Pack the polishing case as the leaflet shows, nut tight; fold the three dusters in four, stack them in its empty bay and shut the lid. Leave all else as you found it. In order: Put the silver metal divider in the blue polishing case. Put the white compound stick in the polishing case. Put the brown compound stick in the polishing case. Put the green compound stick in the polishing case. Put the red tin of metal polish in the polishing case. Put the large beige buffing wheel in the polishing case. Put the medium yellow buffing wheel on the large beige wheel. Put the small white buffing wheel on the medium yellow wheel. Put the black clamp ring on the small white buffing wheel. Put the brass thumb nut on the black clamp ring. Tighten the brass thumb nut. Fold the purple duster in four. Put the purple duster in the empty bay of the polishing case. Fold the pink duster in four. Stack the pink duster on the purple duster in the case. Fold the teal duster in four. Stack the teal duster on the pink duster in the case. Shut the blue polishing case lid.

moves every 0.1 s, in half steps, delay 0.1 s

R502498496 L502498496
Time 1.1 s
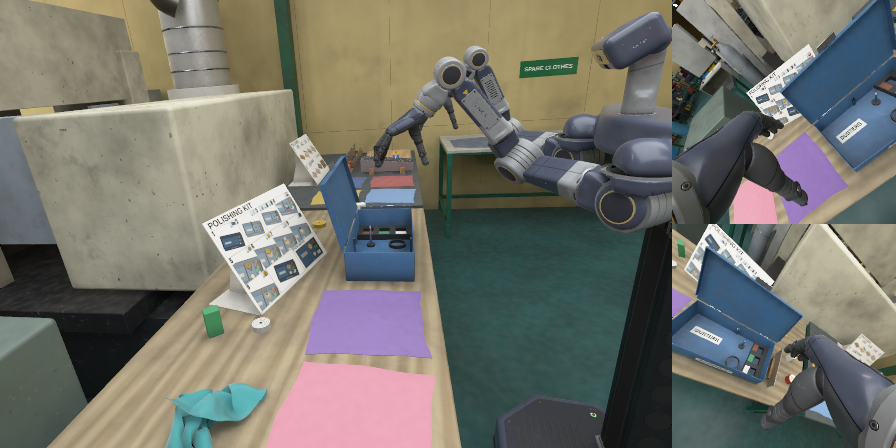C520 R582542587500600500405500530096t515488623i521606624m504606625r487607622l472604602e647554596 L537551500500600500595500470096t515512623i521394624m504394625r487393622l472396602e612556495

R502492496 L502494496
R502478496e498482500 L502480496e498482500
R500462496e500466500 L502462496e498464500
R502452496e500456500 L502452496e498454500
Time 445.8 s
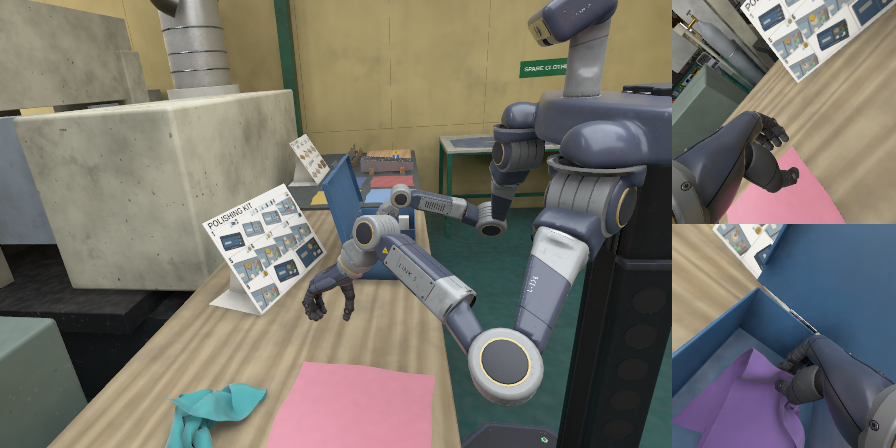C520 R515640548500600500402500518002t513538623i521554626m504556625r487556623l471558610e615612540 L487617431500600500590499457043t515482624i521424625m504424625r488424621l472423609e548595357

Rt500487501i500512499r501509499
Rt500496500i499504499m499510500l501502499
Rm499510501
Rt500501500i500499500m499510501
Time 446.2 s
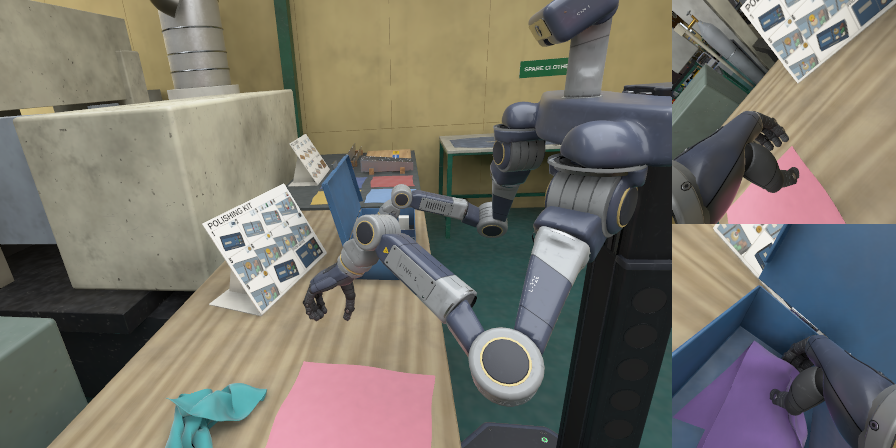C520 R515641548500600500402500518033t515521624i521572625m504566624r488571622l472573609e615612540 L487616431500600500590500457043t515482624i521424625m504424625r488424621l472423609e548595357

Rm499510501
Rm500509501
hold
Rm500508501
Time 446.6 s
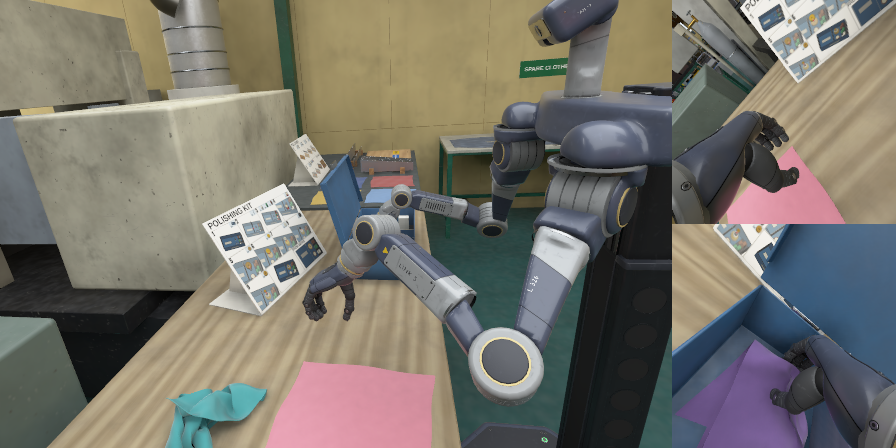C520 R515641548500600500402500518034t515522624i521571625m504571625r488571622l472573609e615612540 L487617431500600499590499457043t515482624i521424625m504424625r488424621l472423609e548595357

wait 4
Rm500506500
R498492500
R498488500
R498482500
R498478500
R498474500502498500500
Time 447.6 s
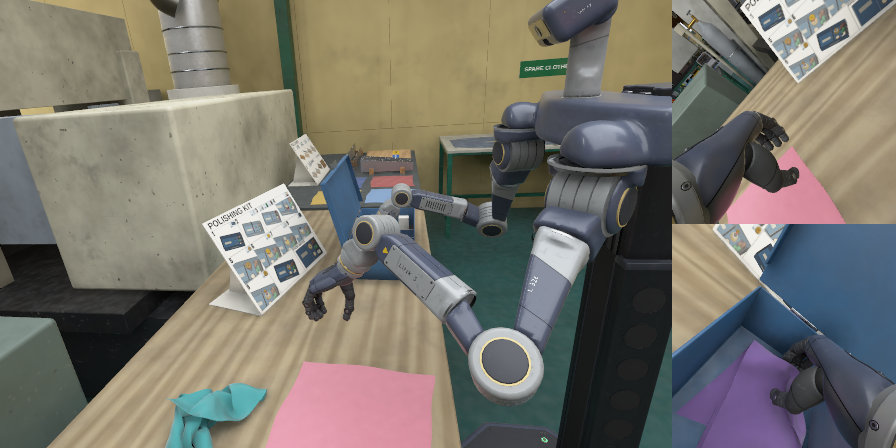C520 R515640548500600500402500518034t515522624i521571625m504572625r488571622l472573609e615612540 L487617431500600499590499457043t515482624i521424625m504424625r488424621l472423609e548595357

R498470498m500505500
R500466498m500504500
R502464500
R502464500
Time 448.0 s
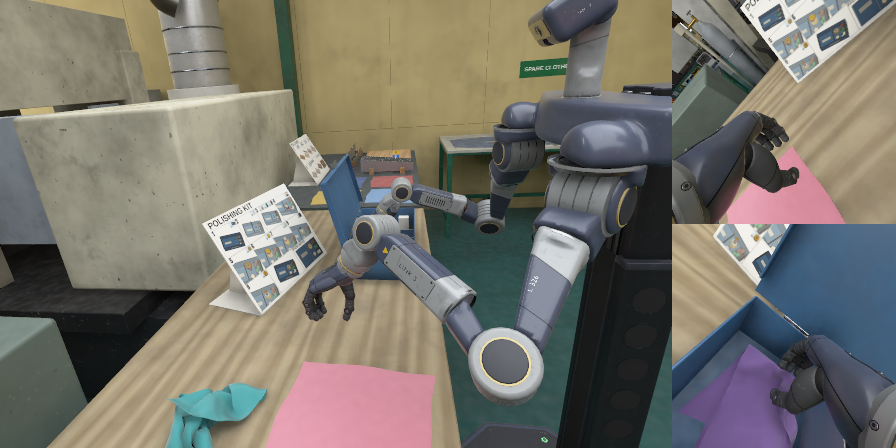C520 R516634548500600500402500518035t515522624i521571625m504573625r488571622l472573609e614611542 L487617431500600499590499457043t515482624i521424625m504424625r488424621l472423609e548595357

R504464500m500501500e495484522
R506464500e497484520
R510466501m500497500e497486516
R510466499m500496500e495488514
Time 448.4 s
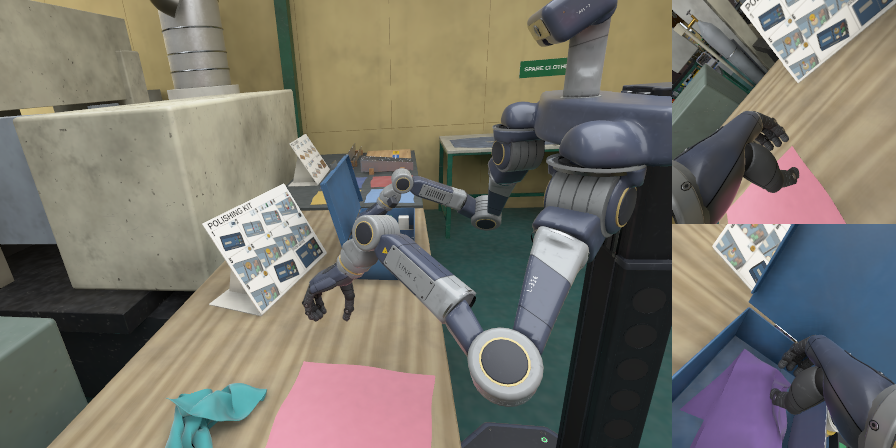C520 R516627548500600501402500517036t515522624i521571625m504575625r488572622l472573609e613608546 L487617431500600499590499457043t515482624i521424625m504424625r488424621l472423609e548595357

R510466501e495488516
R510468501m500498500
R512468501
R512470501
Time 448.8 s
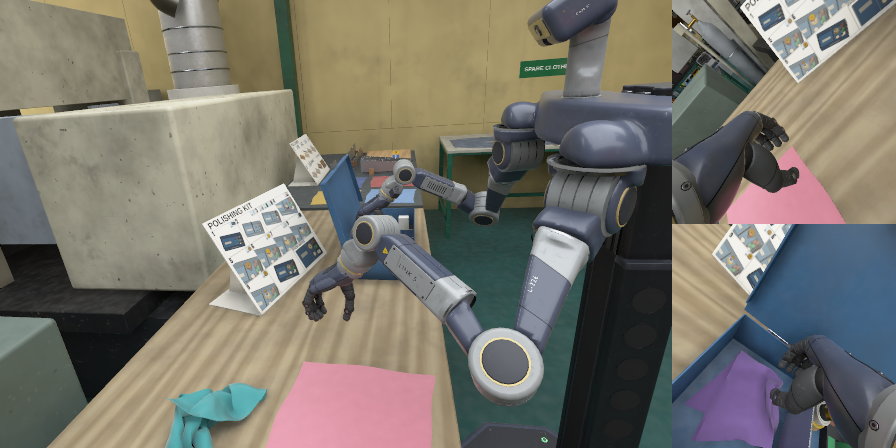C520 R518620549500600501402500517034t515522624i521571625m504572625r488572622l472573609e613605549 L487617431500600500590499457043t515482624i521424625m504424625r488424621l472423609e548595357

R512472501
R512476501
R510480501
R510482501
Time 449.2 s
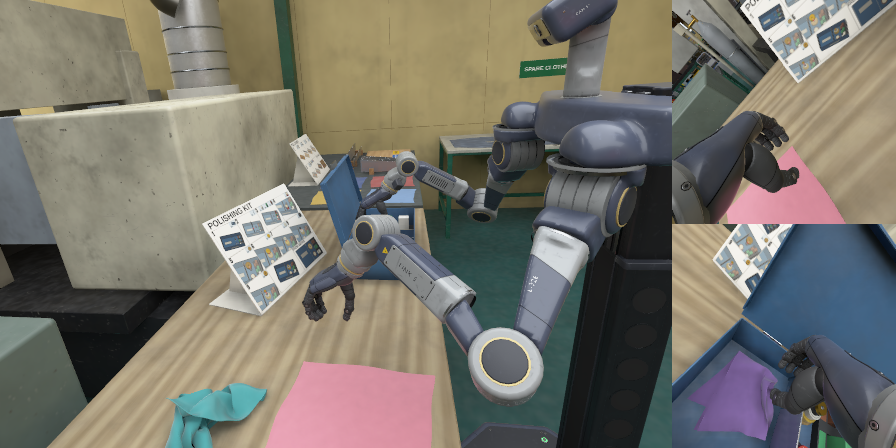C520 R520614549500600501401500517034t515522624i521571625m504571625r488572622l472573609e612604551 L487617431500600499590499457043t515482624i521424625m504424625r488424621l472423609e548595357

R508484501
R506490498
hold
hold
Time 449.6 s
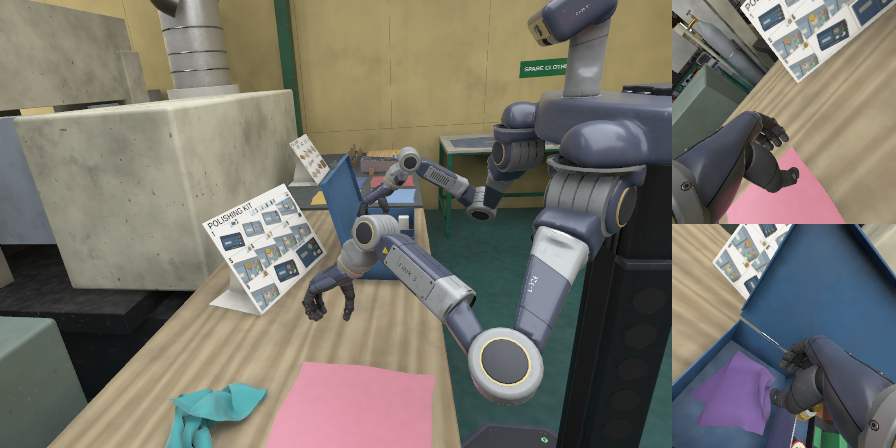C520 R522611549500600501401500517034t515522624i521571625m504571625r488572622l472573609e612603552 L487617431500600499590499457043t515482624i521424625m504424625r488424621l472423609e548595357

hold
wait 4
R501498488t500495500i500506500m500505500r500506500l500506500 L503500492t500501500i500499500m500499500r500499500l500498500
R500496474 L501500484
R499496460 L501502478500498502500
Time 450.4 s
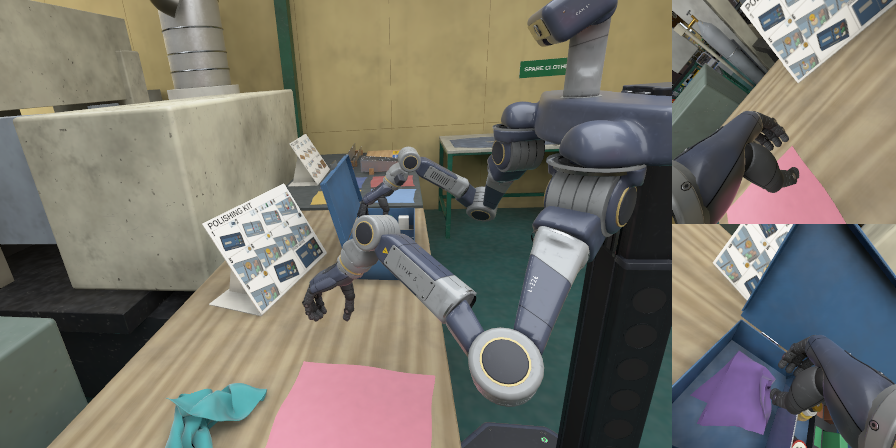C520 R522611548500600500402500517035t515522624i521572625m504572625r488573622l472574609e612603552 L487617430500600499590499457043t515482624i521424625m504424625r488424621l472422609e549595356

R499496452m500502500e488500499 L502502472
R498496442t500499500e484500501 L502502466500498500500
R498494434 L500502462e519500479
R497494424 L501504458500496500500e523500477
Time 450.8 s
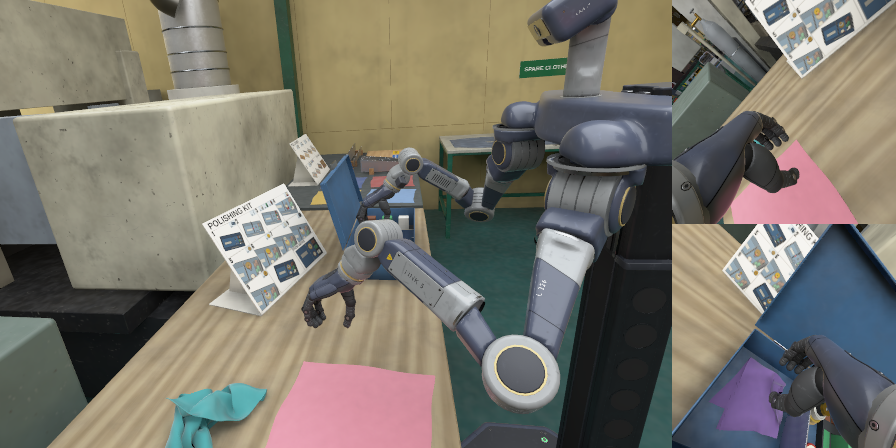C520 R521611538500600501402500517044t515518624i521577625m504577625r488577622l472579609e609603551 L487617424500600499591500458044t515483624i521424625m504424625r488423621l472421609e553596354

R495494420 L501504454
R495496418498498502500 L501504452500496500500
R495500418 L501504452500496500500
R493504419500500500500 L501504454500496500500
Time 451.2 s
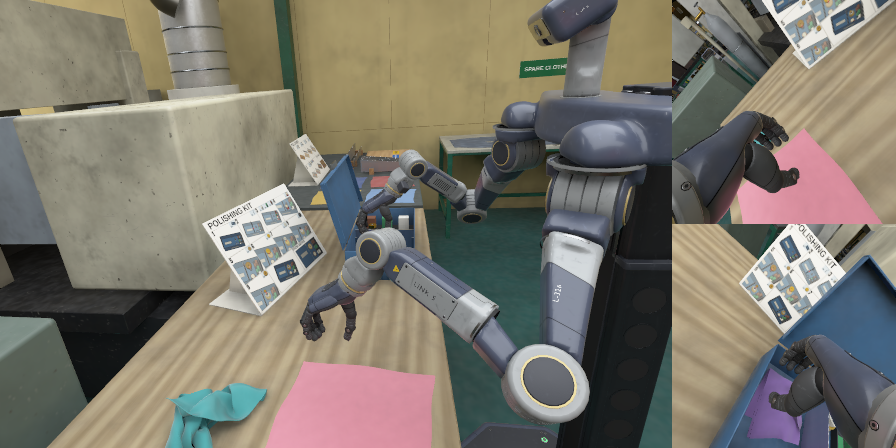C520 R520610521499600500401499517045t515517624i521577625m504577625r488577622l472579609e601604549 L487618415500600500592500460044t515483624i521424625m504424625r488423621l472421609e559597349

R491508421e445496486 L501504454
R491510421e447496485 L499504454500496500500
R489512421500502500500e445498476 L499504454
R489514421e446498470 L501504454500496500500
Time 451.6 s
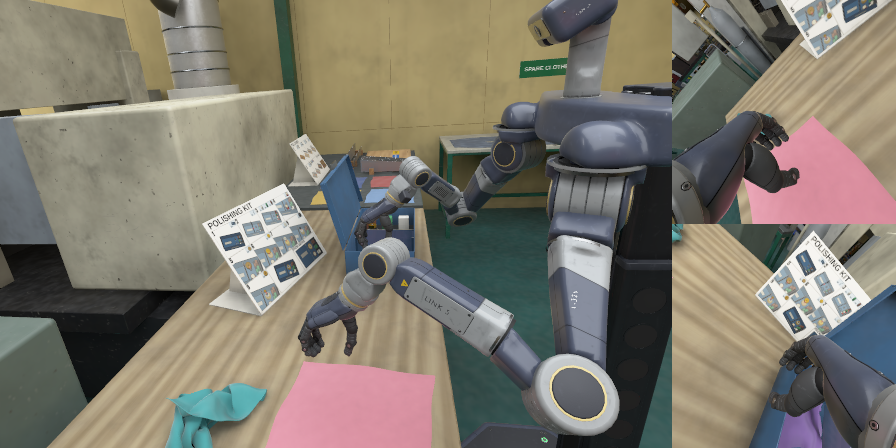C520 R518612504500600500401500517045t515517624i521577625m504577625r488577622l472579609e590604546 L486620404500600500593500463044t515483624i521424625m504424625r488423621l472421609e565598346

R489514421e446498466 L501506454500496500500
R489514421e446496464 L501506454500496500500
R489514421e448496461 L501504454
R489514421498502500500e451494457 L501502454500496500500
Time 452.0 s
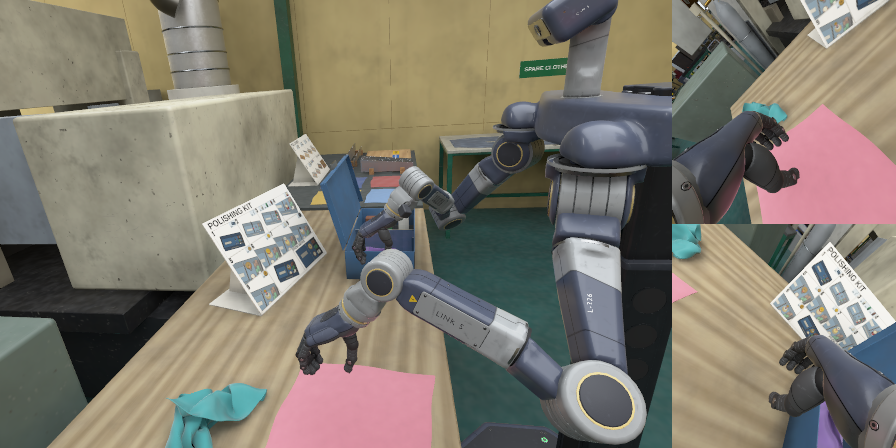C520 R515615486500600501402500518045t515517624i521577625m504577625r488577622l472579609e578603538 L486621394500600500594500465044t515483624i521424625m504424625r488423621l472421609e570598344

R489514421e451494453 L501504456
R489512421e453492451 L503508456500496500500
R491514423500500502500e457492449 L503510456
R491514423500502502500e461490445 L503512458500496502500
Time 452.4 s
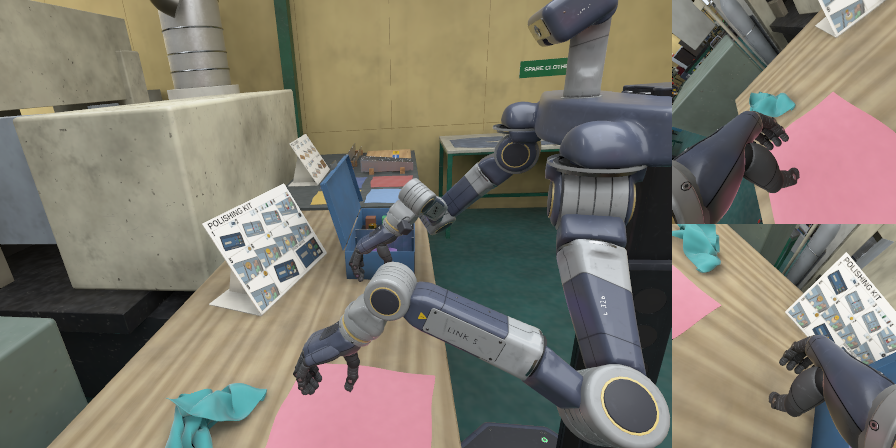C520 R512618468500600500402500519045t515517624i521577625m504577625r488577622l472579609e567601528 L486622384500600500595500468044t515483624i521424625m504424625r488423621l472421609e575599342

R489514423e464488444 L503514460500496502500
R489516423e468488442 L504516462500496500500
R489520425e472490442 L504520462
R489524427498502502500e478490442 L504524464500496500500
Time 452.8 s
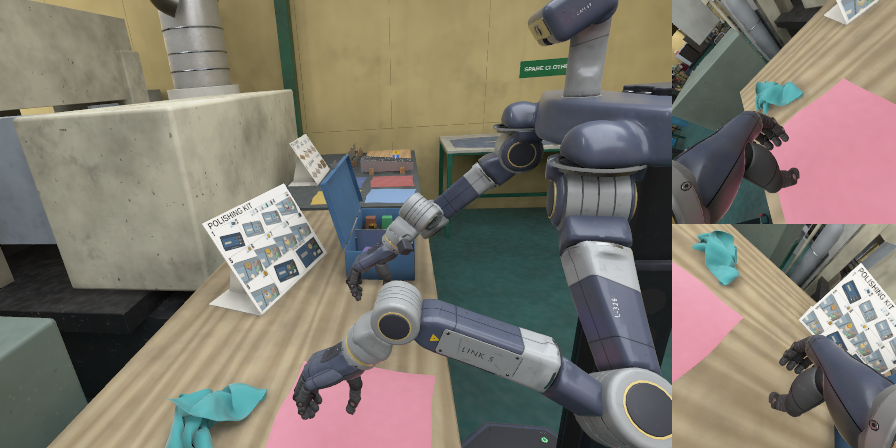C520 R509622451500600501402500520045t515517624i521577625m504577625r488577622l472579609e559599515 L486626375499600500596501470044t515483624i521424625m504424625r488423621l472421609e580600342

R489528429 L504524464
R488532431500502502500 L504524464500496502500
R488536433 L504524466
R490534435498502502500 L506524466498496500500e514502499
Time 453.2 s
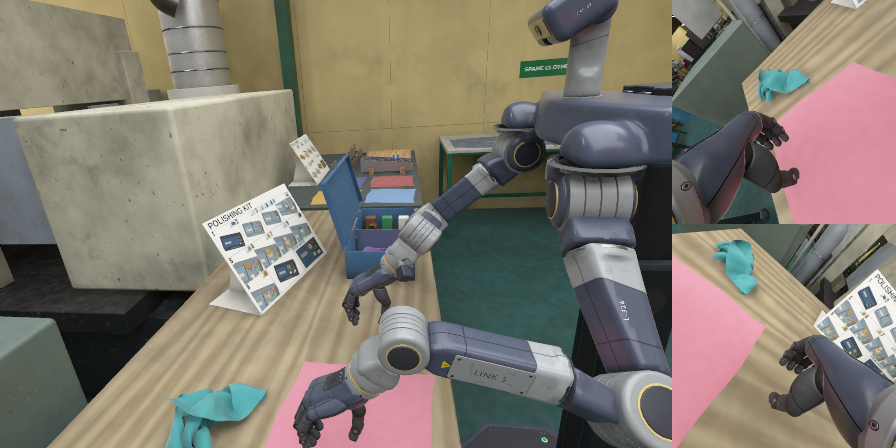C520 R506628435499600501402499521045t515517624i521577625m504577625r488577622l472579609e554597502 L487631367499600501596501473044t515483624i521424625m504424625r488423621l472421609e585602342

R490532441 L504522468e512500497
R491526449500502502500 L504518474500498502500e510502501
R493522457 L503516480500498502500
R496518468 L505512482500498500500
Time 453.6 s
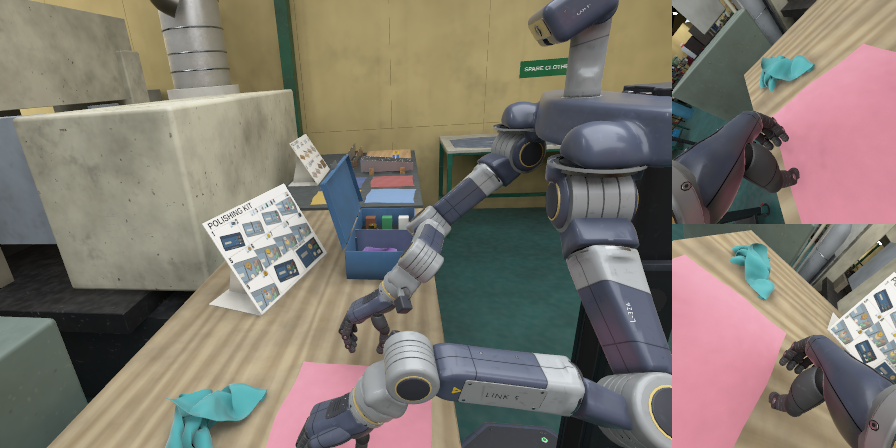C520 R503636422499600501403499523045t515517624i521577625m504577625r488577622l472579609e553595490 L487637360499600500597501475044t515483624i521424625m504424625r488423621l472421609e588602343

R498512476 L503508488
R499504488 L502502494
hold
hold
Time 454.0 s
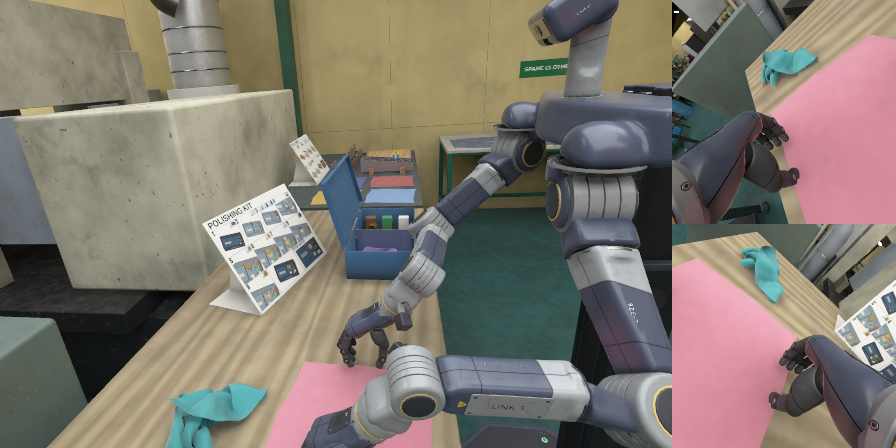C520 R502639416499600501403498523045t515517624i521577625m504577625r488577622l472579609e553594485 L487639356499600500597501476044t515483624i521424625m504424625r488423621l472421609e589603343

hold
hold
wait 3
R504498504
hold
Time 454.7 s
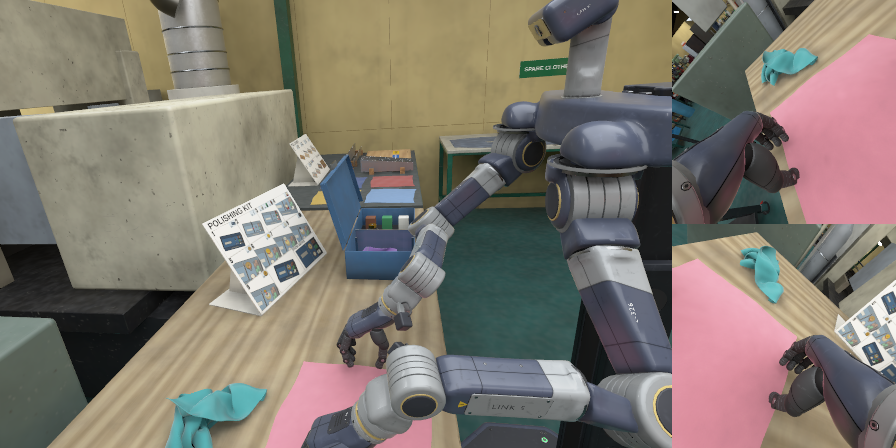C520 R502639416498600501403498523045t515517624i521577625m504577625r488577622l472579609e553594485 L487639356499600500597501476044t515483624i521424625m504424625r488423621l472421609e589603343

hold
hold
R502502500 L502502502
R500506500 L502506504
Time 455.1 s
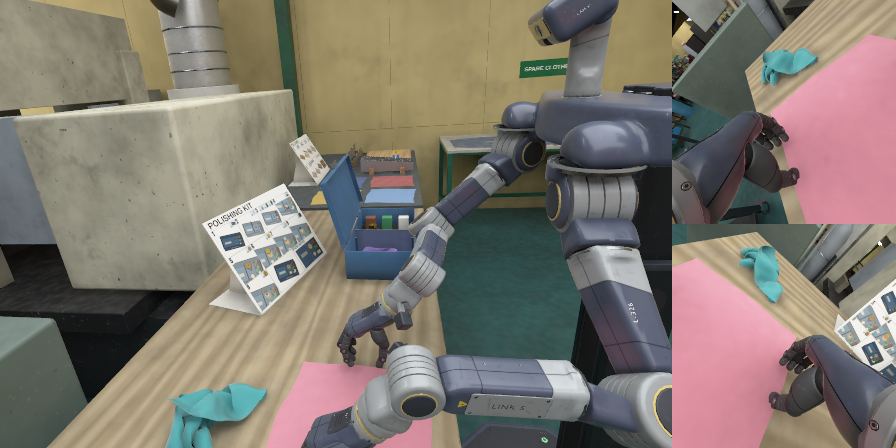C520 R502639416498600501403498523045t515517624i521577625m504577625r488577622l472579609e553594485 L487639356499600500597501476044t515483624i521424625m504424625r488423621l472421609e589603343

R502508502500502500500 L502508504
R502510502 L504510504
R502514502 L504512504
R502516502 L504514504500498500500
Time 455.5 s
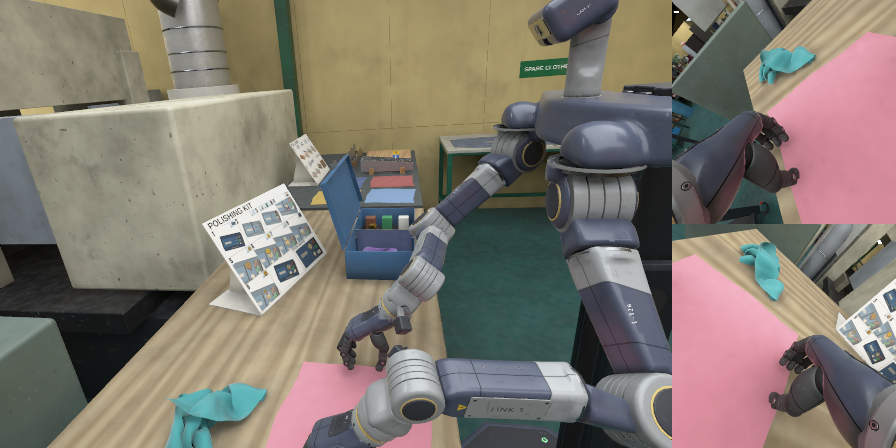C520 R502641416499600501403499524045t515517624i521577625m504577625r488577622l472579609e554594485 L487641357499600501597501476044t515483624i521424625m504424625r488423621l472421609e589604344

R502514500 L502512504
R502512500 L502510504
R502510500 L502508504
R502506502 L504506502
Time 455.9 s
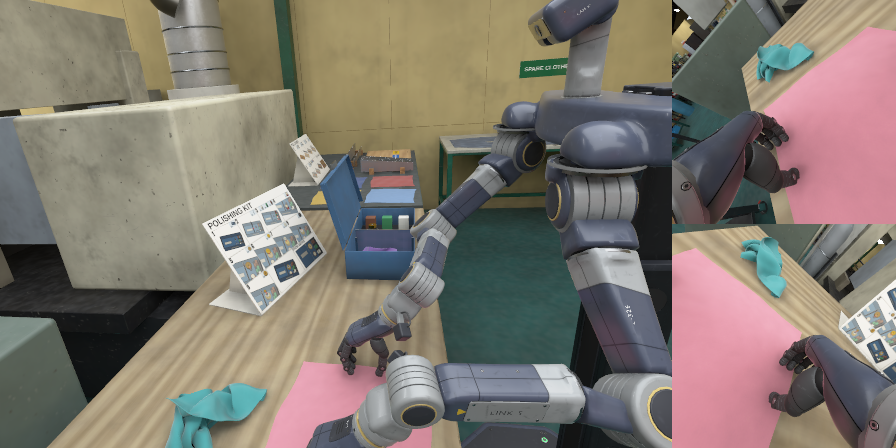C520 R502644416499600501403498524045t515517624i521577625m504577625r488577622l472579609e555595485 L487644358499600501597501476044t515483624i521424625m504424625r488423621l472421609e589605345

R502502502 L504504502
hold
Lt500501501
hold
Lm500499501
hold
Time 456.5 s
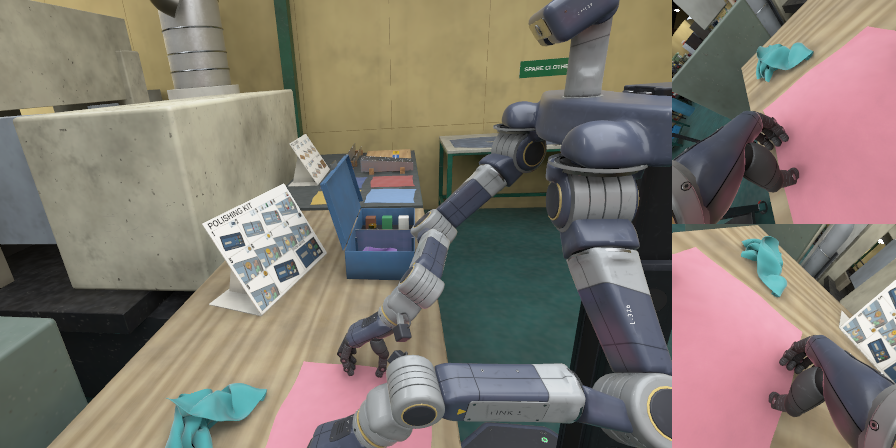C520 R502645416499600500403499524045t515517624i521577625m504577625r488577622l472579609e555595484 L488644358499600500597501477044t515482625i521424625m504423625r488423621l472421609e589605345

hold
Rt500505500i500496500m500495500r500495500l500494500 Lt500495500i500504501m500505500r500505500l501507500
hold
Ri500496500m500495500r500495500l500494500 Lm500505500
Rt500504500i500496500m500495500r500495500l500495500 Lt500494500i500506500m500505500r500505500l500505500
Rt500504500i500496500m500495500r500495500l500495500 Li500507500m500505500r500505500l500505500
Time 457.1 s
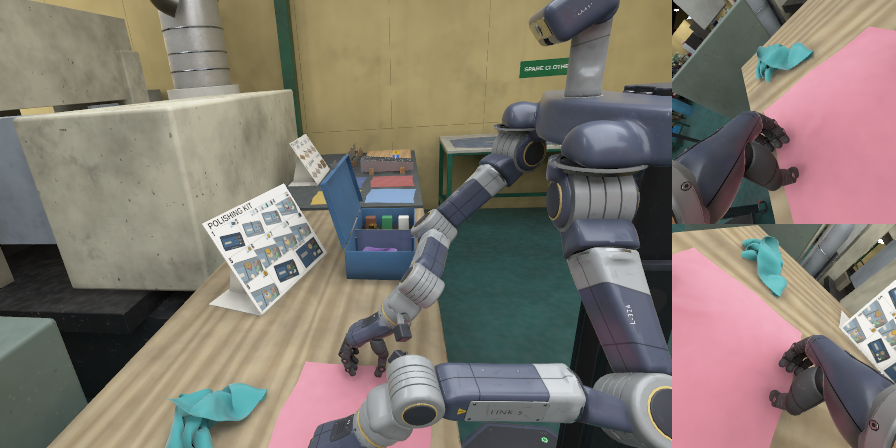C520 R502645416499600500403499524037t515520624i521573625m504572625r488573622l472573609e555595484 L488644358499600500597501477038t515481625i521427626m504428625r488428621l473427609e589605345

Ri500496500m500495500r500495500l500495500 Lt500494500i500507500m500505500l500505500
Rt500504500i500496500m500495500r500495500l500495500 Lt500493500i500507500m500505500r500505500l500505500
Rt500505500i500496500m500495500r500495500l500495500 Lt500493500i500507500m500505500r500505500l500504500
Ri500496500m500495500r500495500l500495500 Lt501492500i500507500m500505500l500504500
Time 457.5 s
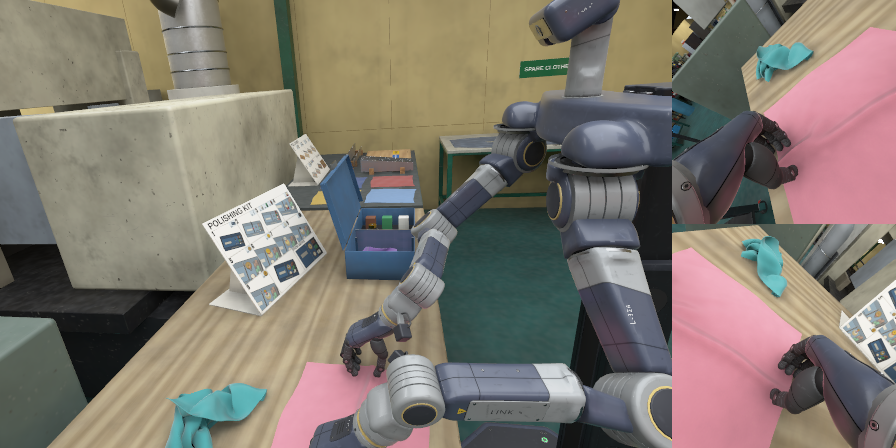C520 R502645416499600500403499524030t515522624i521568625m504567625r488567622l472567609e555595484 L488644358499600500597501477029t514478625i521435626m504433625r488433621l473433609e589605345

Rt500505500i500496500m500495500r500495500l500495500 Lt501492499i500507499m500505499r500505500l500504500
Rt500506500i500496500m500495500r500495500l500495500 Lt501492499i500507499m500505500r500505500l500504500
Rt500506500i500496500m500495500r500495500l500495500 Lt500492499i500506500m500505500r500505500l500504500
Rt500506500i500496500m500495500r500494500l501495500 Li500505500m500504500r500505500l500504500
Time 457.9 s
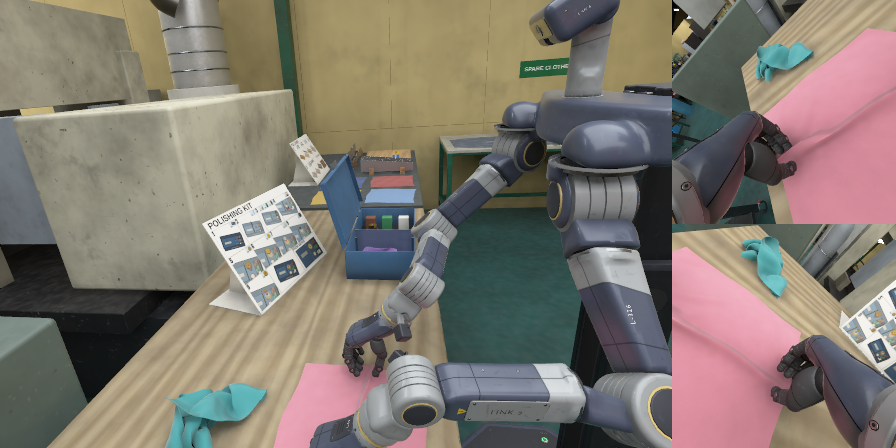C520 R502644416499600500403499524021t515526625i521563625m504561625r488561622l472561609e555595484 L488644358499600500597501477014t515471625i521444625m504439625r488439622l473438609e589605345

Rt500507499i500496500m500494499r500494500l501495500 Lt500494500i500505500m500505500r500505500l500504500
R502504502500502500500t500507499i500496500m500494499r500494500l500495500 Lt500495500i500506499m500505500r500505500l500504500
Rt500507500i500495500m500495500r500494500l500495500 Lt500494500i500506499m500505500r500505500l500504500
R500502502500500500500t500505500i500495500m500496500r500494500l500495500 Lt500498500m500505500r500505500l500504500
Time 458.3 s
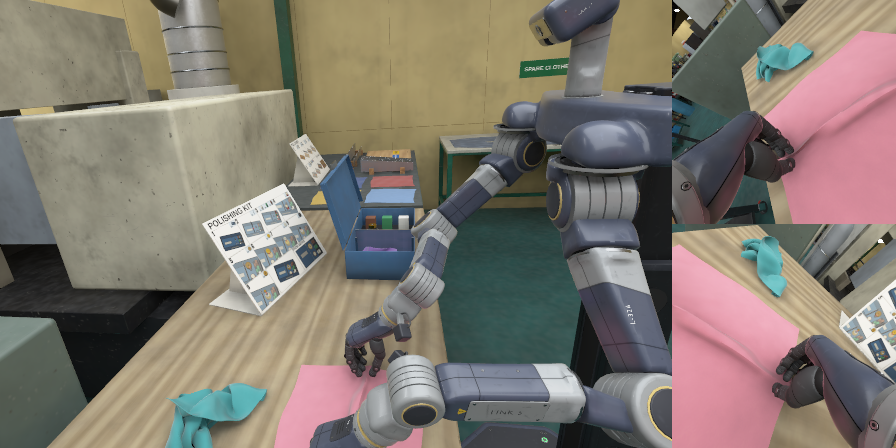C520 R502645416499600500403499524009t515533624i521559625m504554625r488554622l472555609e555595484 L488644358499600500597501477005t515467625i521449626m504445626r488445622l472443609e589605345

Rt500505500i500495500m500495500r500495500l500496500 Lt500498499m500505500r500505500l500504500
Rt500507499i500495500m500494499 Lm500505500r500505500l500505500
R502504502t500508500i500495500 Lt501487497i499505499m500502499l500505500
Rt500503499i500494499m500499499 L502506500t503473490i498512495m500504497
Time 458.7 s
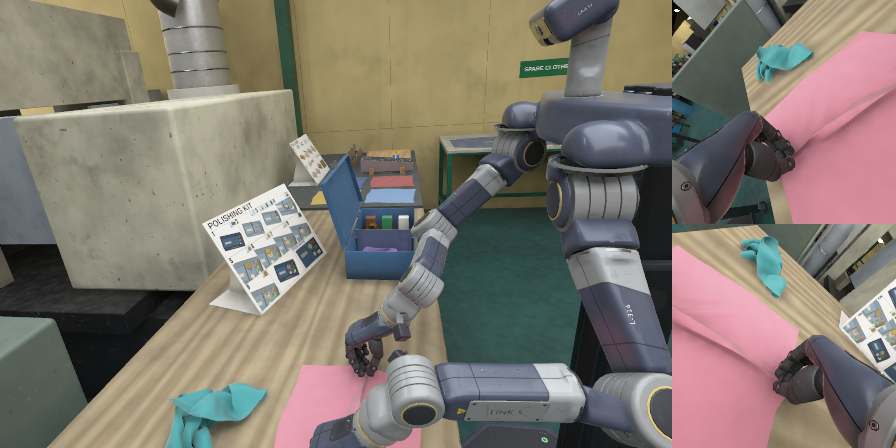C520 R502644416499600500403499524002t515535625i521553626m504551626r488547622l472550609e555595484 L488644358499600501597501477002t515467625i522450625m504451626r488451622l472448609e589605345

Rt500506499i500497499m501497499 Lt505460481i497519490m501507494
Rt502521493i499489496m501492497 Lt506457478i497522489m501510494
Rt504535484i498483492m501488494
Rt506544476i497478489m501486492 Lt506459478
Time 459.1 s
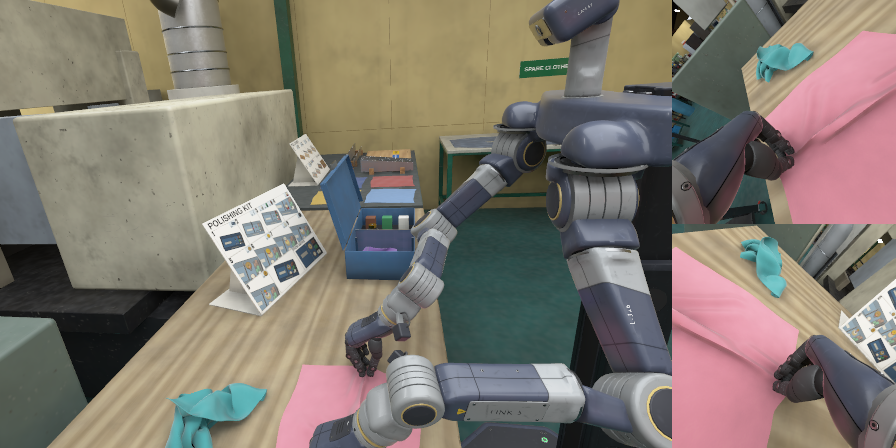C520 R502644416498600500403498524000t515535626i521550626m504551626r488547622l472549609e555595484 L488644358499600501597501477000t514463625i521450626m505450625r488453622l472452609e589605345

Rm502486492 Li497524488
Rt506539478 Lt506459478m500512494
hold
hold
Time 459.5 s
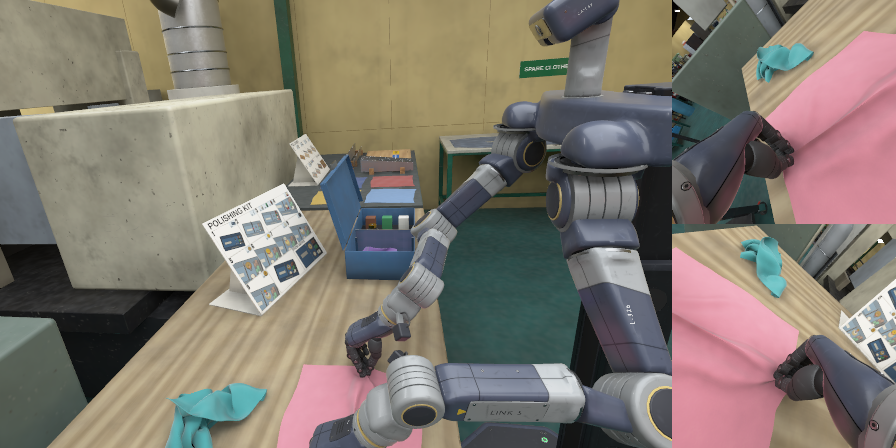C520 R502644416498600500403498524000t514542624i522549625m504547625r488547622l472549609e555595484 L487644358499600501597502477000t514462625i521449626m505449625r488453622l472452609e589605345

Lm501513494
Rt506529482m502491495
Li496525487
Rm502491495
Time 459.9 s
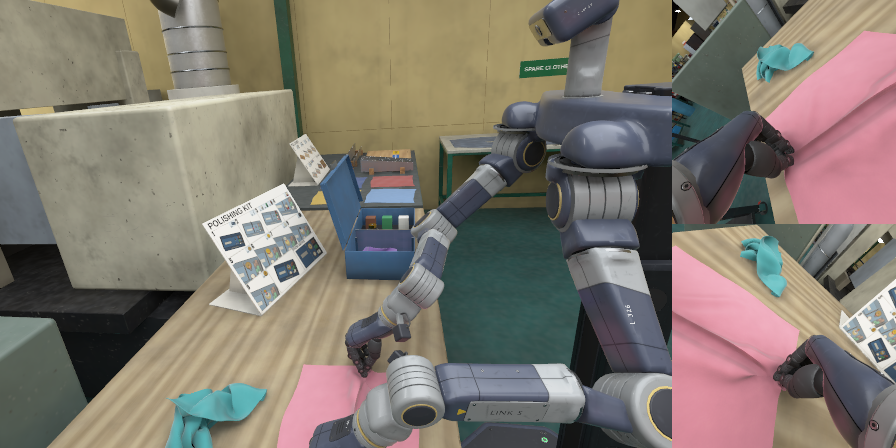C520 R502645416499600500403499524000t514550621i522547624m503545624r488547622l472549609e555595484 L487644358499600501597502477000t514462625i522449626m504449626r488453622l472452609e589605345

hold
hold
hold
Rt506527483
hold
hold
hold
hold
hold
hold
hold
hold
hold
hold
Lt506458477
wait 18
Rt505521488i497486493m501495496r499503500l499503501
Rt503498498i499503499m500510501r499514501l498512502
Rt502475503i499523501m500525501r499524501l499524501
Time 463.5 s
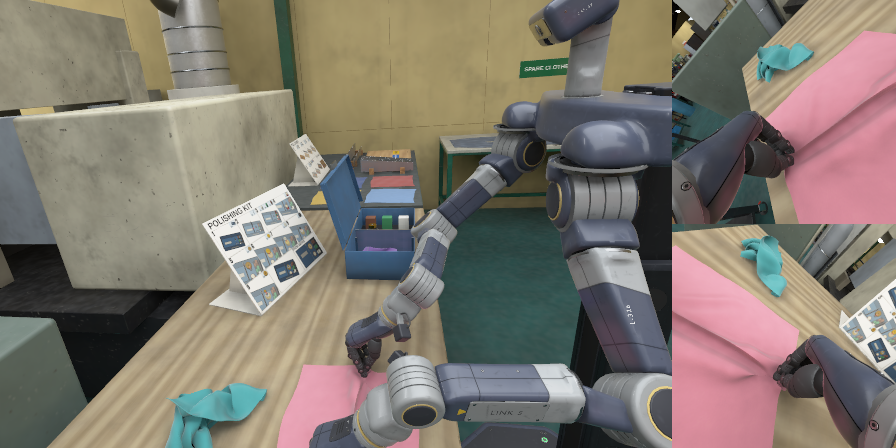C520 R502645416499600500403499524000t514552621i522547625m503546624r487548622l471551610e555595484 L487644358498600501597502477000t515462625i522449626m505449626r488453622l472452609e589605345

Rt502466504i501526501m501528501r499525500l501525499
Rt502468505i500525501m500521502r501517499
Rt500480502i498523499m501515500r501509499l502508499
Rt500488500i497516498m501509500l501504500
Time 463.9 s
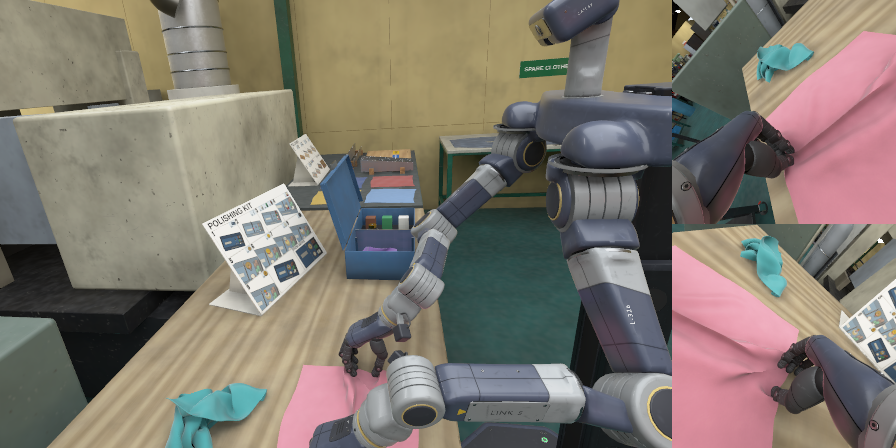C520 R502645416499600500403499524033t515524624i522573625m503572625r487575622l472577609e555595484 L487644358498600501597502477000t515462625i522449626m505449626r488453622l472452609e589605345

Rt500489501i498507500m501509500
Rt500491500i501497501
Ri501493501m500502500
Rt500506500i501497501m500499500r500499500l500498500
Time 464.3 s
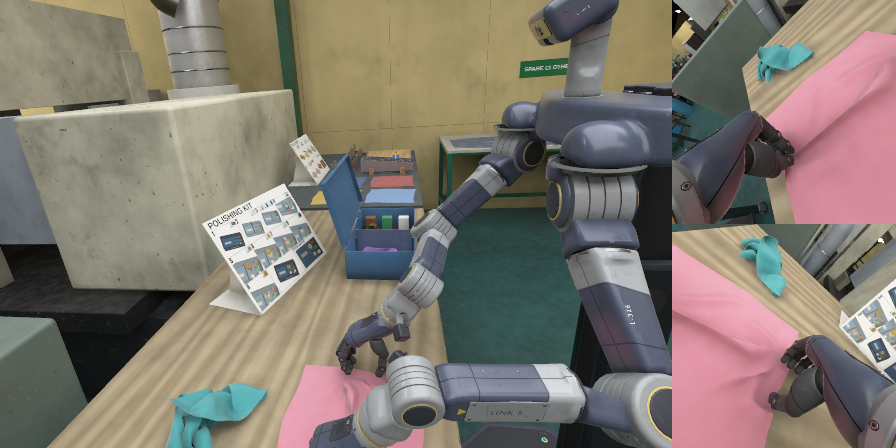C520 R502645416499600500403499524050t515516624i520581625m504581625r487577622l472580610e555595484 L487644358498600500597502477000t515462625i522449626m505449626r488453622l472452609e589605345

Rt501518498i500495500m500496500
Rt502528494i500490499m500493499
Rt502527492i500487498m500492498r500499500
R504500500t501513497i500491499m500494499r500496500l500496500
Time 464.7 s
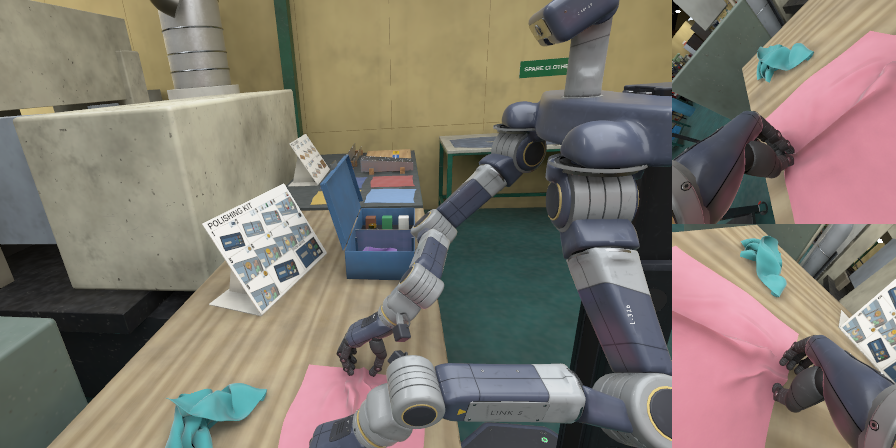C520 R502645416498600500403498524025t516535621i521574625m504575624r487576622l472578610e555595484 L487644358498600501597502477000t515462625i522449626m505449626r488453622l472452609e589605345

R504498500t498477505i500505501m500503501r500501500l500501500
R502496500i500510502e494492502
R500494500i501511501
R500494502i501507501
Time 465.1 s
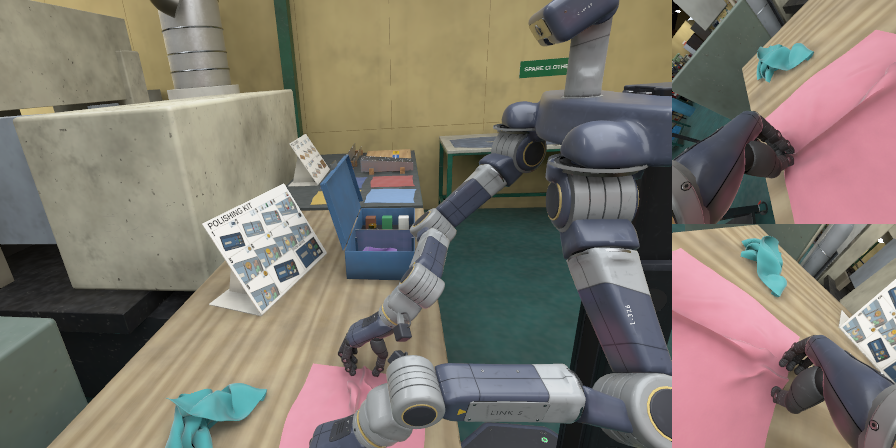C520 R502644416499600500403499524040t515521624i521576625m504576625r487576622l472578610e554595484 L487644358498600501597502477000t515462625i522449626m505449626r488453622l472452609e589605345

R502492502t500498500i500501500
R502492502i500498500
R500492500
R500492500i500498500
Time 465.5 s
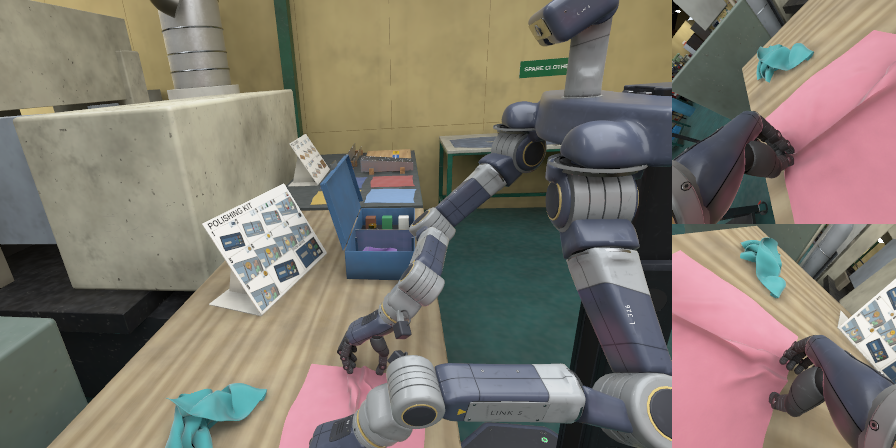C520 R502643416499600500403499524046t515517624i521578626m504577625r487577622l472579610e554594485 L487644358498600501597502477000t515462625i522449626m505449626r488453622l472452609e589605345

R502492502
R502494502
R502494500
R502492500
